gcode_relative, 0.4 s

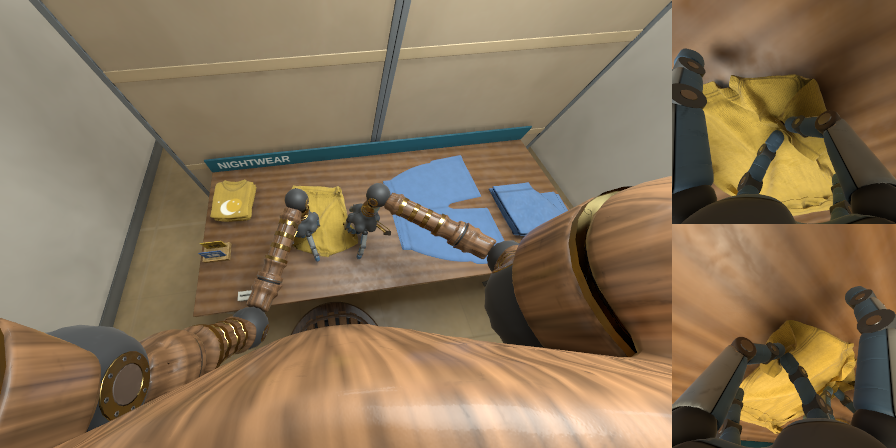R 499 -164 58, 0 21 -98, 5 98 21, 0, tips 0 -12 176, 115 0 177, -1 6 173, -116 0 177. L 536 54 32, 0 0 -100, -26 97 0, 10, tips 0 16 176, 133 0 168, 0 -13 175, -134 0 166. Base. Camera 98 -12 970, 44 -7 -89, -16 -99 0

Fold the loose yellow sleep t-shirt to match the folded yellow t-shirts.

T2 G91 G1 X-0.6 Y-0.6 Z10.1 A0.0 B0.0 C0.0 S38.8
T2 M100 (thumb) 0.0 2.7 0.5
T2 M100 (index) 3.4 0.0 -2.8
T2 M100 (middle) 0.0 -2.4 0.9
T2 M100 (ring) -5.7 0.0 -3.4
